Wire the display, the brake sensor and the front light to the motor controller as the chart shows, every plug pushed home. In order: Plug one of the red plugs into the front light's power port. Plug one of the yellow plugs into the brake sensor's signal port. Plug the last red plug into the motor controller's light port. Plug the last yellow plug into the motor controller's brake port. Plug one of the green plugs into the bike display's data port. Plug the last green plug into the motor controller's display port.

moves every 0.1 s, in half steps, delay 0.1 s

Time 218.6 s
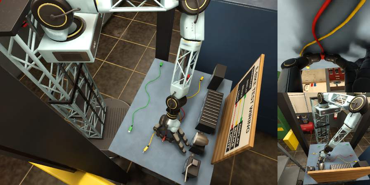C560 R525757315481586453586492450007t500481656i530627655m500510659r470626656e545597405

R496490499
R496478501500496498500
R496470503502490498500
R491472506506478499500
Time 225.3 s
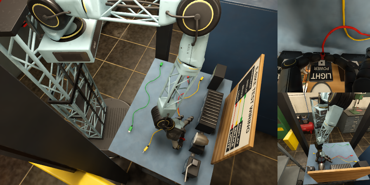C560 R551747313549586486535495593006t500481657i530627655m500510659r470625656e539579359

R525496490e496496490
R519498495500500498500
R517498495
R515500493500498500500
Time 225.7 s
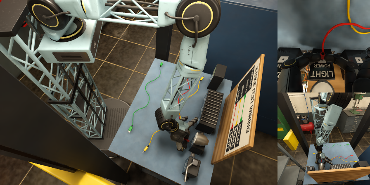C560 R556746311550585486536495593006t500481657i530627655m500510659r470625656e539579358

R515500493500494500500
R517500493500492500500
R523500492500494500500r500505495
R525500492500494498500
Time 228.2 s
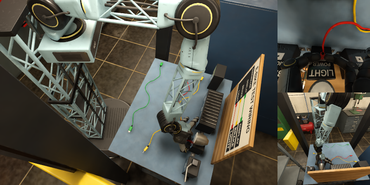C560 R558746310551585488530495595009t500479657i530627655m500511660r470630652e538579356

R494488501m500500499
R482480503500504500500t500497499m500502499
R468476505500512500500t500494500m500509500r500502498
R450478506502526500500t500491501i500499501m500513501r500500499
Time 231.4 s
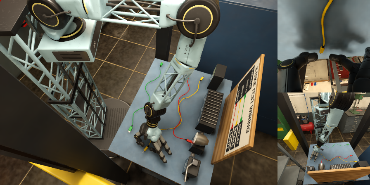C560 R498752302483586452587491452030t500472658i530625656m500525660r470621660e540585361

R500530502t500504500m500495500
R500520502t500503500m500495500
R500510502t500503500m500495500
Rm500495500
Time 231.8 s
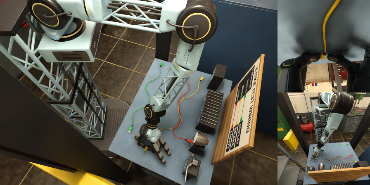C560 R498756302482586452587491451019t500477657i530625656m500519660r470619662e541589362

Rt500502501m500495500
Rt500503501m500495500
Rt500503501m500495500
Rt500500501m500498500
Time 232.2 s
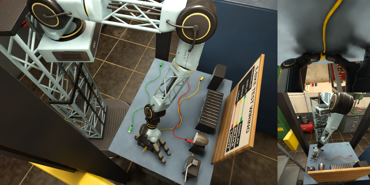C560 R497757303482586453587492451011t500479657i530625656m500514661r470619662e541589362

Rt500504498i500497503m500490494r500503497
Rt500511495i500493506m500480487r500500499
Rt500516491i500493506m500474481r500497503
R502504500i500493506m500477484r500495504
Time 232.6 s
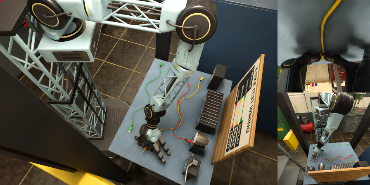C560 R498757303482586453587491451007t500480656i530622659m500510658r470616665e541589362

R500504500500500500500t500517492i500492506m500475484r500495504
Rt500517492r500495504
Ri500492506r500495503
Ri500492506m500475483
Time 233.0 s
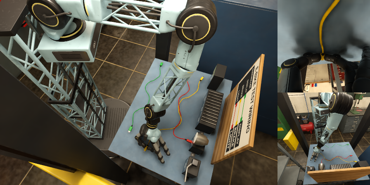C560 R498757303483586452587490451006t500481656i530620661m500510659r470610669e540588361

Ri500507494r500506495
Ri500512488r500513490
Ri500514487r500514489
Ri500507493r500512490
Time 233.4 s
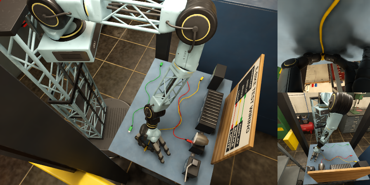C560 R498757303483586453587491451006t500481656i530627654m500511659r470617663e540588361

Ri500499501
Ri500497504
hold
hold
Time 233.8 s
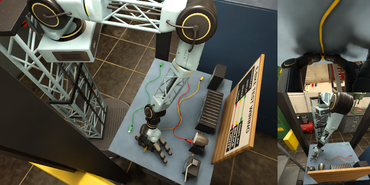C560 R498757303482586453587491451006t500481656i530629653m500511659r470626656e541589362

hold
hold
R500498498
R500490498
R502478498500496500500
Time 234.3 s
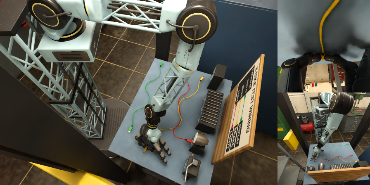C560 R498756302482586453587491451006t500481657i530626656m500511659r470626656e541588362

R508468497502488498500
R517472491504476497500
R522482486504466497500
R528490483506456497500e475478437
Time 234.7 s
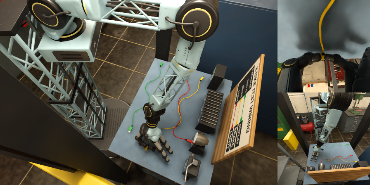C560 R501751301491587452594491466006t500481657i530626656m500511659r470626656e538581355

R534494482506452497500e472478432
R533496480506450497500
R535498480505448495500
R537498480505446495500
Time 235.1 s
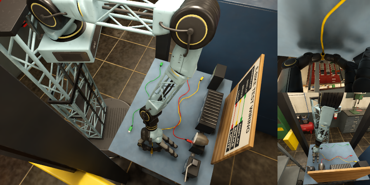C560 R508750297507589455600491497006t500481657i530626656m500511659r470626656e533577343

R537496480504444497500
R535494478502444498500
R535494478501444496500
R535494478501446496500
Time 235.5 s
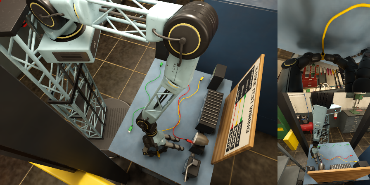C560 R516749293525590464592489537006t500481657i530626656m500511659r470626656e528576334

R535496478499446496500
R537496478499446494500
R537496480499444494500
R536494476497446492500e470502456
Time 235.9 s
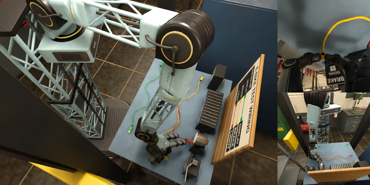C560 R525748289540589477570487571006t500481657i530626656m500511659r470626656e523576326

R537494478497448492500e471504458
R533496480499458494500e479506469
R528498483501470494500
R518500489501484496500
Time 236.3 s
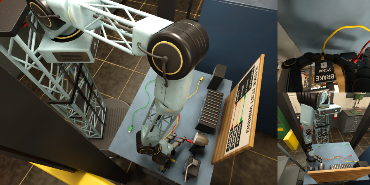C560 R533747285550586492539486591006t500481657i530626656m500511659r470626656e519577320

R511502492500494498500
hold
R502500500
hold
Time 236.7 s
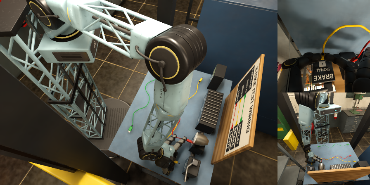C560 R535748284551586493536486592006t500481657i530626656m500511659r470626656e519578319

hold
hold
hold
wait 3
R510496498
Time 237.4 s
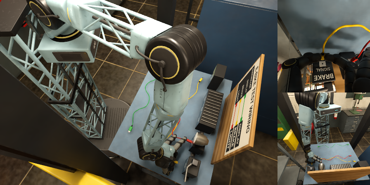C560 R535748284551586493536486592006t500481657i530626656m500511659r470626656e519578319

R518494497
R523494494
R523494492500502500500
R519496493
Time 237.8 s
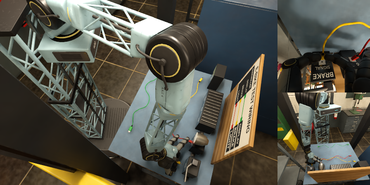C560 R539746283551586493537486592006t500481657i530626656m500511659r470626656e519577320

R515498495500500500500
R515498495500496500500
R517498493500494500500
R517500493500494500500
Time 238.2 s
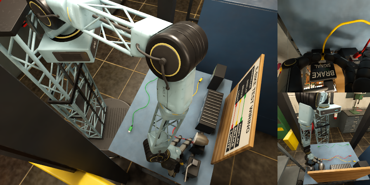C560 R542746281551586494535486593006t500481657i530626656m500511659r470626656e519577320

R519500493500494500500
R523500492500494500500
R525500492500494500500
R521500494
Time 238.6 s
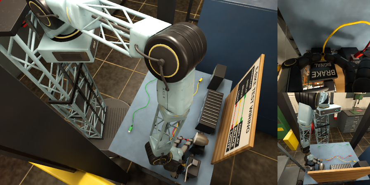C560 R544746280550586496532486594007t500481656i530626656m500511659r470626656e519577319

R521500494500498498500
hold
hold
R514500498
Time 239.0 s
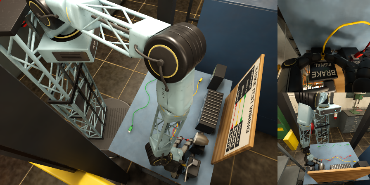C560 R544746280551586496531486594007t500481656i530626656m500511659r470626656e519577319

R506498501
R501500504
R499500504
R497500505
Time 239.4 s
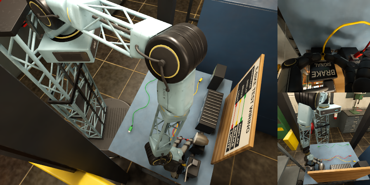C560 R544746281551586496531486594007t500481657i530626656m500511660r470626656e519577319

hold
R499500504
hold
Rt500512493i500501499m500480487
Rt500504498m500493496
R501500504t500499500i500501500m500499500
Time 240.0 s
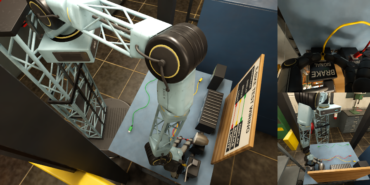C560 R544746281551586496531486594007t500481657i530626656m500511660r470626656e519577319

Ri500501500m500501500
Rt500499500
R498494500t500499500m500501500
R495486505500498500500t500497500m500502499
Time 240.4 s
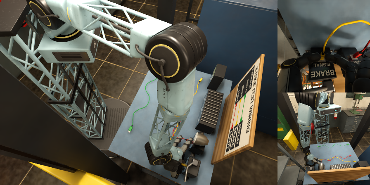C560 R544746281551586496531486594011t500479657i530623658m500513661r470626656e519577319

R493478517500496500500t500493500i500502498m500509499
R496476535500490498500t500491501m500512500r500499501
R506482562499482496500t500491501m500511500
R514488585499474496500
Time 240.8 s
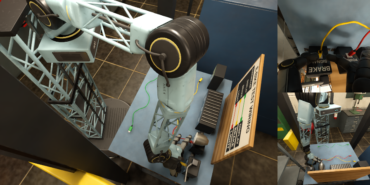C560 R543741289552585500523486596029t500471658i530622659m500523660r470625656e520572323

R519492598499468496500t500499500m500503500
R519494602499468496500t500502500
R521496602499468496500t500503500
R526498603499466494500
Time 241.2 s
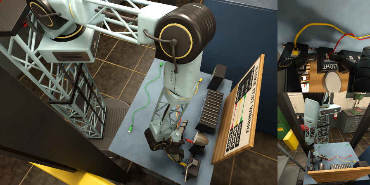C560 R547740308553584510503487599033t500470658i530622659m500526660r470625656e527571333

R528500605499464496500
R528502605499466496500e524500547
R526500603501466496500
R523500602502466498500
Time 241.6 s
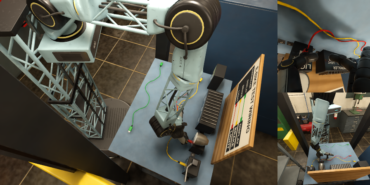C560 R553740330552582522477488597032t500471658i530622659m500526660r470625656e532571343

R524500604500466500500
R526500605500466500500
R526500605500466498500
R524500604500466500500
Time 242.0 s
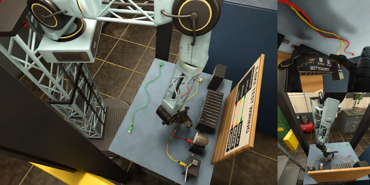C560 R559740356545582536450489586032t500471658i530622659m500526660r470625656e538571357

R524500604498464500500
R526500605498464500500
R526500605498466502500
R524500604498466502500
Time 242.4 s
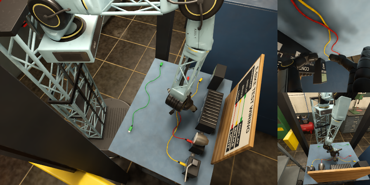C560 R563740376535583544432490572031t500471658i530622659m500526660r470625656e541570373

R523502602496466501500
R526506603496466501500
R526516603496466503500
R523526600494468503500
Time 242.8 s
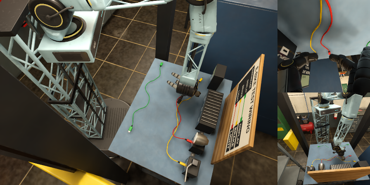C560 R568741398522584550416491553031t500471658i530622659m500526660r470625656e543571389

R522534592494470501500
R518538584496472501500
R515530562498480500500
R509520539498488500500
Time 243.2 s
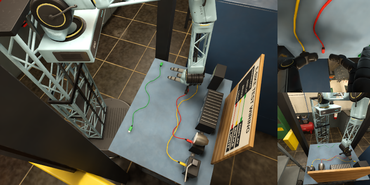C560 R572749418509586550406491533031t500471658i530622659m500526660r470625656e544578404

R505508515
R501502504
R500500498500500500500
hold
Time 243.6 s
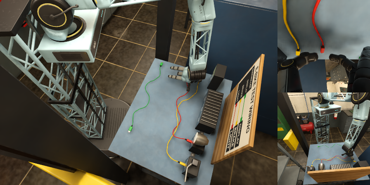C560 R573750421508586550405491530031t500471658i530622659m500526660r470625656e544579406

R500500500
hold
R500502500t500501500i500502498m500499500
R500512498t500504500m500495500
R499522496
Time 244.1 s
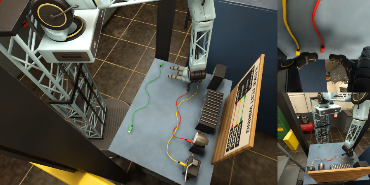C560 R573751421508586550405491530031t500472658i530622659m500526660r470625656e544580406

R499530496t500504500m500495500
R501530496t500504500m500495500
R500520498m500495500
R500508498t500504499m500495500
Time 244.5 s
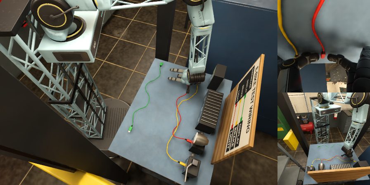C560 R573757420508586550405491530018t500477657i530622660m500518660r470625656e545585405

Rt500503500m500495500
R498506500m500495500
Rt500503501m500495500
Rt500503501m500495500
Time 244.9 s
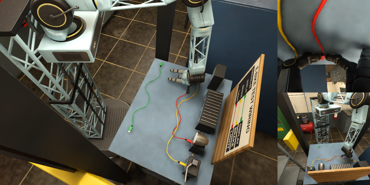C560 R573757420508586550405491530010t500480657i530622659m500513660r470625656e545586405

Rt500502499m500495497r500499501
Rt500508496i500499501m500485491r500493506
Rt500514492i500495504m500477483
Rt500515491i500492507m500475482r500492506
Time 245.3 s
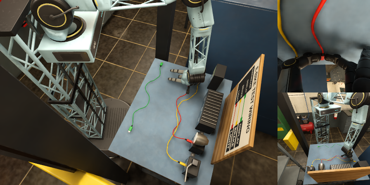C560 R573757420507586550405491530007t500481656i530622660m500511659r470619661e545586405

R498504500t500517491i500491507m500475483r500492506
Ri500492506r500492506
Rr500492505
Ri500492506m500474483r500492505
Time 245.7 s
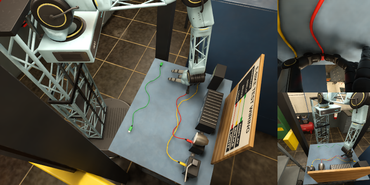C560 R573757420507586550405490530006t500481656i530619661m500511659r470609668e545586405

Ri500506495r500509493
Ri500510491r500515489
Ri500513488
Ri500506494r500509493
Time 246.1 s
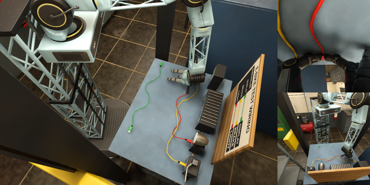C560 R573757420507586550405491530006t500481656i530628654m500511659r470621660e545586405

Ri500499501r500505495
Ri500495505
hold
hold
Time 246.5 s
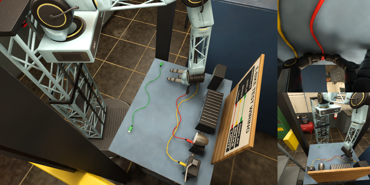C560 R573757420508586550405491530006t500482656i530626656m500511659r470626655e545586405

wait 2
R500498500
R500488500
R499472494500504500500
R497458484498510500500
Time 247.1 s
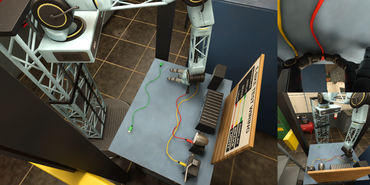C560 R573753419509586549406491532006t500481656i530626656m500511659r470626655e545583405

R494452463496524501500
R491448445494536501500
R487452433494546503500
R485462425494550503500
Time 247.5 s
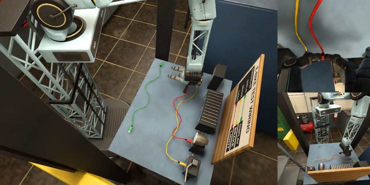C560 R571744409519588543416492554006t500481657i530626656m500511659r470626655e543570399

R485476423494550503500
R485486423496552503500
R485492423496552503500
R485496421496552501500
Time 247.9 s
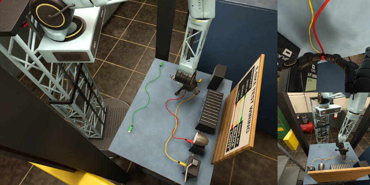C560 R568740392532590530443492582006t500481657i530626656m500511659r470626655e542564393

R487498421496552501500
R485500423498552498500
R485500425498552498500
R485502423497552496500
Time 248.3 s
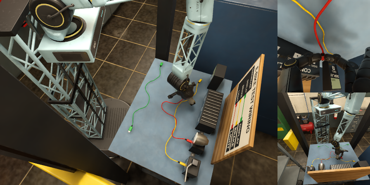C560 R566740375541590514479494598006t500481657i530626656m500511659r470626655e542564389

R485508421497552494500
R487516421497552494500
R489524425497552494500
R488530429495550495500
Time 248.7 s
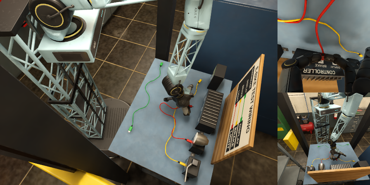C560 R563743357546589496518495598006t500481657i530626656m500511659r470626655e543569386

R494528442495540495500
R501522457497528494500
R504514475497514496500
R504506489
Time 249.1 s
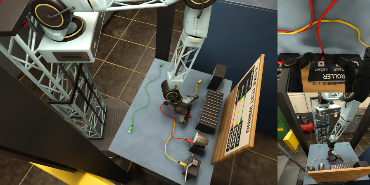C560 R562747347547587484540496592006t500481657i530626656m500511659r470626655e544576386

R504502499498500500500
R502500502
hold
hold
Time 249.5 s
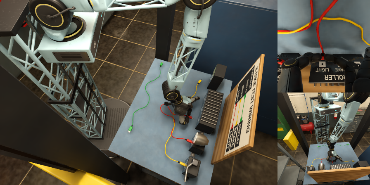C560 R563748347547587483540496592006t500481657i530626656m500511659r470626655e544576387

hold
R508496497
R517494493502498498500
R523492492
R525494492
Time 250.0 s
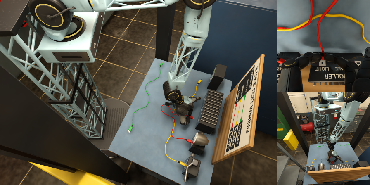C560 R565747346547587484539496592006t500481657i530626656m500511659r470626655e544575385

R521496492
R515498493
R513498492502498500500
R515498493502496500500
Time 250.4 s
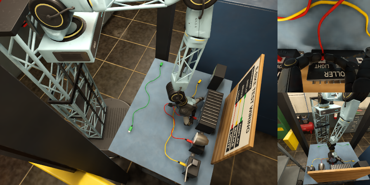C560 R569746344548587485538495592006t500481657i530626656m500511659r470626655e543574383

R517500493500494500500
R521500492500492498500
R523498492500492498500
R525500492500494500500
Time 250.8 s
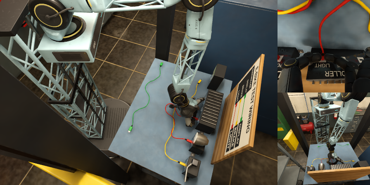C560 R571746343548587487534495594006t500481656i530626656m500511659r470626655e543574380

R523498494500496500500
hold
hold
R514500500
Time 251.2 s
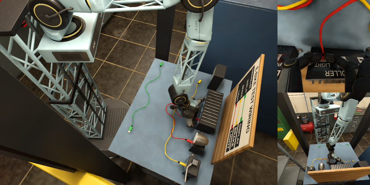C560 R572746343548587488533495594007t500481656i530626656m500511659r470626655e543574380

R507500503e499500494
R501500504
R497500507
hold
